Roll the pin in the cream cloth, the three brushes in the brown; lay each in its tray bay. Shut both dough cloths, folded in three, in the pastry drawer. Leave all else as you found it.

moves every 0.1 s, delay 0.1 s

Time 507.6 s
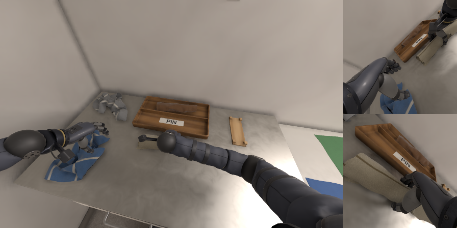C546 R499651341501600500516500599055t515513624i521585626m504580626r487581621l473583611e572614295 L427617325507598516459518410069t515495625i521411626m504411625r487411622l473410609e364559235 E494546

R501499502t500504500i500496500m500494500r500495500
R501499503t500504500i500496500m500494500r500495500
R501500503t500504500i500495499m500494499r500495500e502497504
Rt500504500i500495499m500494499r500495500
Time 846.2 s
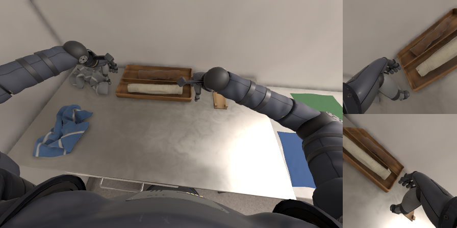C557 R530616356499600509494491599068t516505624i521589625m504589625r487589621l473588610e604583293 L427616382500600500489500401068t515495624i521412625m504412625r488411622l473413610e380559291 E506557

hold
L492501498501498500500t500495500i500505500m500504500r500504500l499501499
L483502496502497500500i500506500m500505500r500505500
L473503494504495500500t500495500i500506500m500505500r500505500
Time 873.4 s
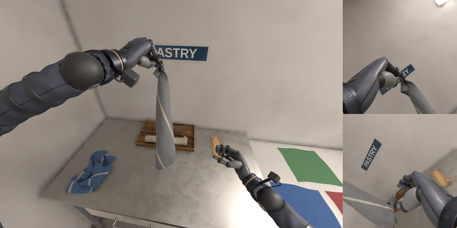C537 R553620340411500546546500589040t515520624i521574626m504574625r487575622l473577609e614617223 L492533360544562565465579449000t513450623i523450625m504451625r487453622l472451609e389553300 E509537

hold
hold
R499501501t500502500i500498500r500497500l500497500 L500500499500503500500
R497503501500499500500t500508499i500495499m500498500 L500499499500507500500
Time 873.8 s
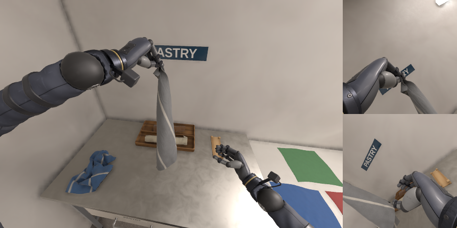C537 R553621340411500546546500589040t515520624i521574626m504574625r487575622l473577609e614617223 L492533360545562565465579449000t513450623i523450625m504451625r487453622l472451609e388553300 E509537

R496505502500498500500t500503500i500497500m500499500 L499499499500511500500
R495506503499497500500t500509499i500495499m500497500 L498499499500514500500
R495506503500497500500t500497501i500501500m500499500 L498499499500515500500
R495507502500497500500i500502500 L499499499500515500500
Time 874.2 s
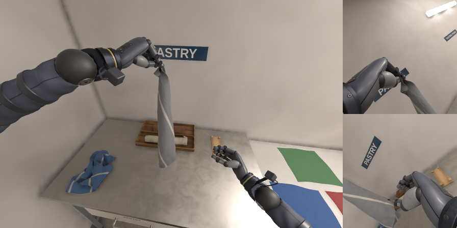C537 R551623341409500543543500591029t515527624i521569625m504572625r487572622l473574609e615617226 L492532359555562556456578456000t513450623i523450625m504451625r487453622l472451609e385553297 E509537

R495506502500497500500 L500499499500515500500
R496506503500497500500t500498500 L500498500500515499500
R495506503500497500500 L499498500500515499500e502507503
R495507503500497500500 L499499500500515500500
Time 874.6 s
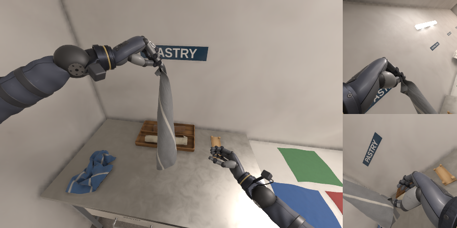C537 R548626342408500538538500592035t515522625i521572625m504572625r487572622l473574609e616616230 L492532359567561542448579467000t513450623i523450626m504451625r487453622l472451609e383551294 E509537

R494507503500497500500 L500500500500516500500
R495507503500497499500 L501499499500516500500
R495506502500497500500 L501499499500516500500
R496506502499497500500 L501499499500516500500
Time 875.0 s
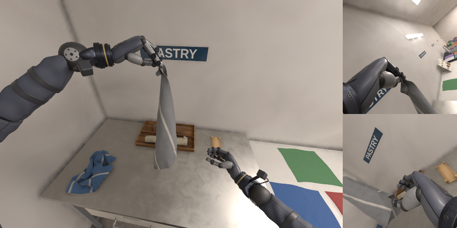C537 R546629343406500534534500594035t515522624i521572625m504572625r487572622l473574609e616615233 L492532358575562526442579480000t513450623i523450626m504451625r487453622l472451609e387559298 E509537

R495506502499497500500 L501499499500516500500
R495506503500497500500 L500498499500515500500
R494506503500497500500 L500499499500515500500e517502514
R495506502500497500500 L501499499500515500500
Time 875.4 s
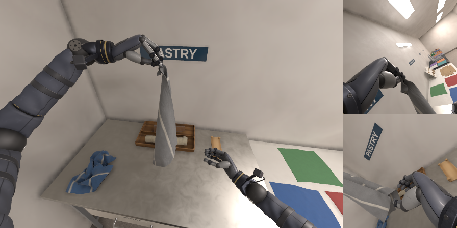C537 R544632344405500530530500595035t515522624i521572625m504572625r487572622l473574609e616614238 L492531357579561507439579494000t513449622i523450626m504451625r487453622l472451609e395564305 E509537

R495506502500497500500 L501499499500515500500
R495507503500497500500 L501498499500515500500
R495507503500497500500 L501498500500515500500
R495507502500497500500 L501499500500515500500e529501517
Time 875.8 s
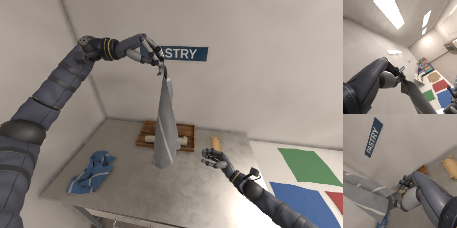C537 R541635345403500525525501597035t515522624i521572625m504572625r487572622l473574609e616614242 L493531356578561489439579509000t513449622i523450626m504451625r487453622l472451609e403565311 E509537

R495506503500497499500 L502499500500515501500
R495506503500497500500 L502500500500515501500e532498515
R496505502500497500500 L501499499500512500500
R497503501 L501500499499509500500
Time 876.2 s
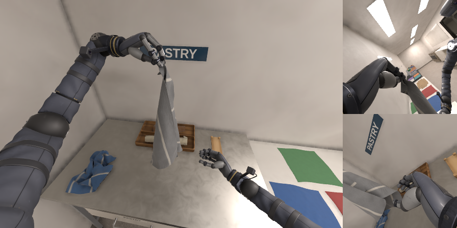C537 R539638346402500521521501598035t515522624i521572625m504572625r487572622l473574609e615613246 L493531355574561472443579522000t513449622i523450626m504451625r487453622l472451609e416564318 E509537

R498501500
hold
hold
hold
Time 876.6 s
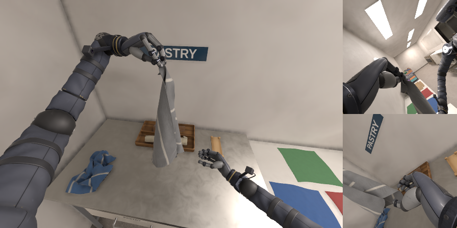C537 R538638347402500520520500598035t515522624i521572625m504572625r487572622l473574609e614613247 L493530355572561467444579525000t513449622i523450626m504451625r487453622l472451609e420563320 E509537

hold
hold
hold
hold
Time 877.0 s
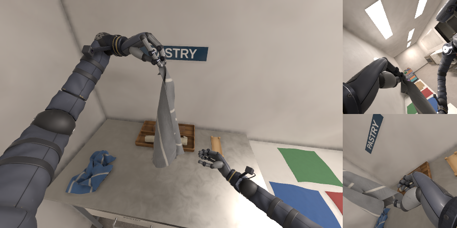C537 R538638347402500520520500598035t515522624i521572625m504572625r487572622l473574609e614613247 L493530355572561468444579525000t513449622i523450626m504451625r487453622l472451609e420563320 E509537

hold
hold
hold
L500499500
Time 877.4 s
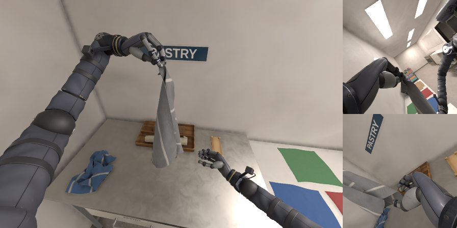C537 R538638347402500520520500598035t515522624i521572625m504572625r487572622l473574609e614613247 L493530355572561468444579525000t513449622i523450626m504451625r487453622l472451609e420563320 E509537

hold
hold
hold
hold
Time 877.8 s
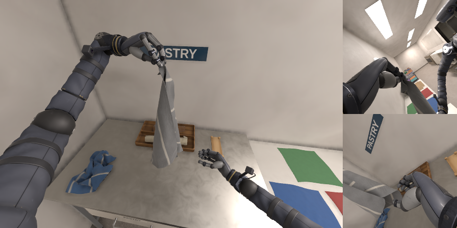C537 R538638347402500520520500598035t515522624i521572625m504572625r487572622l473574609e614613247 L493530355572561468444579525000t513449622i523450626m504451625r487453622l472451609e420563320 E509537

hold
hold
hold
hold
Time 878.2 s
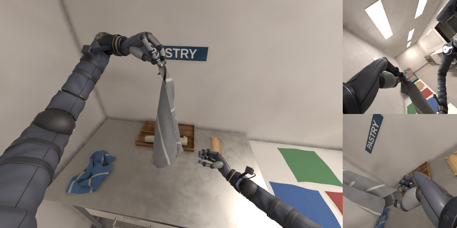C537 R538638347402500520520500598035t515522624i521572625m504572625r487572622l473574609e614613247 L493530355572561468444579525000t513449622i523450626m504451625r487453622l472451609e420563320 E509537

hold
R496499500t500497500i500503500m500502500r500503500l500503500
R490499500500499500500
R484499500t500498500m500502500
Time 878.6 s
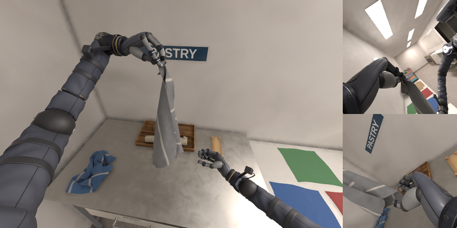C537 R537638347402500520520500598038t515521624i521573625m504573625r487574622l473576609e614613247 L493530355572561468444579525000t513449622i523450626m504451625r487453622l472451609e420563320 E509537

R481499501500499500500 L499500500
R480499501500499500500
R479499501500499500500
R479499501500499500500
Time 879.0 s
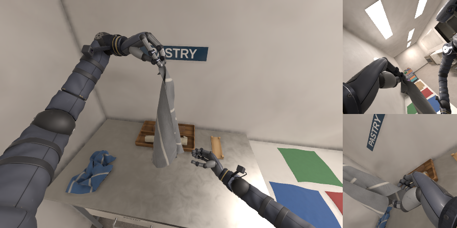C537 R529638347402500518518500598040t515519624i521574625m504574625r487575622l473577609e611616249 L493530355572561468444579525000t513449622i523450626m504451625r487453622l472451609e420563320 E509537

R479499502
R480500502500499500500
R480500503
R480500503500499500500
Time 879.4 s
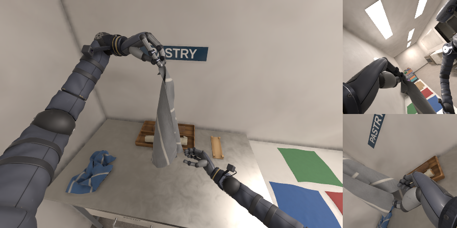C537 R520638348401500516516500599040t515519624i521574625m504574625r487575622l473577609e606619252 L493530355572561468444579525000t513449622i523450626m504451625r487453622l472451609e420563320 E509537

R479500503
R479500503
R481500503
R485500502
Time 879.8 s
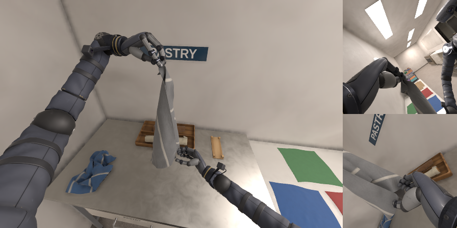C537 R510638349401500516516500599040t515519624i521574625m504574625r487575622l473577609e600621255 L493530355572561468444579525000t513449622i523450626m504451625r487453622l472451609e420563320 E509537

R488500501
R494500501
hold
hold
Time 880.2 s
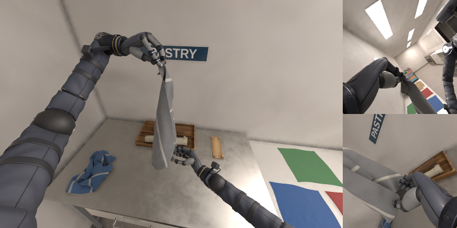C537 R506638350401500516516500599040t515519624i521574625m504574625r487575622l473577609e596623256 L493530355572561468444579525000t513449622i523450626m504451625r487453622l472451609e420563320 E509537

hold
hold
hold
Rt500504500i500497500m500497500r500497500l500497500
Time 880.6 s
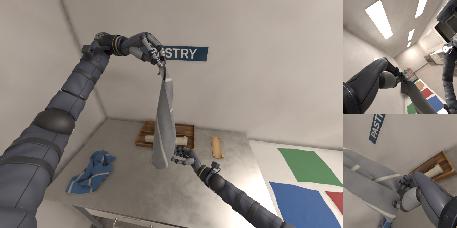C537 R506638350401500516516500599040t515519624i521574625m504574625r487575622l473577609e596623256 L493530355572561468444579525000t513449622i523450626m504451625r487453622l472451609e420563320 E509537

Rt500506500i500495500m500495500r500495500l500495500
Rm500495500r500495500
Rt500505500i500495500m500495500r500495500l500495500
Rt500504500i500495500m500495500r500495500l500495500
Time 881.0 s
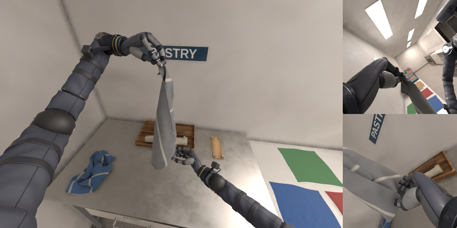C537 R506638350401500516516500599030t515525624i521570625m504569625r487570622l473572609e596623256 L493530355572561468444579525000t513449622i523450626m504451625r487453622l472451609e420563320 E509537

Rt500504500i500495500m500495500r500495500l500495500
Rt500504500i500495500m500495500r500495500l500495500
Rt500504500i500495500m500495500r500495500l500495500
Rt500504500i500495500m500495500r500495500l500495500
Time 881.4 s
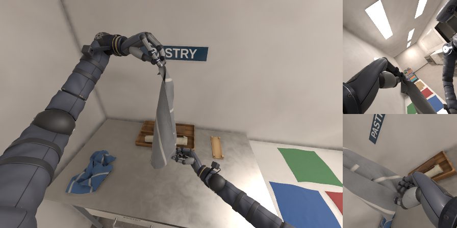C537 R506638350401500516516500599019t515530624i521564625m504563625r487564622l473566609e596623256 L493530355572561468444579525000t513449622i523450626m504451625r487453622l472451609e420563320 E509537

Rt500504500i500495500m500495500r500495500l500495500
Rt500505500i500495500m500495500r500495500l500495500
Rt500505500i500495500m500495500r500495500l500495500
Rt500505500i500495500m500495500r500495500l500495500
